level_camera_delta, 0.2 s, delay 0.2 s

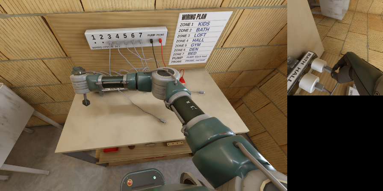R -315 425 477, 16 50 85, -99 4 16, 0, tips 14 37 124, 16 54 126, 6 44 72, -10 40 63, -21 39 58. Base. Head -9 52. Camera 577, 0 79 61, 100 0 0

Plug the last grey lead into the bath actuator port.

R505521500499500500500t502518493i504479491m500500495r500500497l501501497 B500500501 E500500
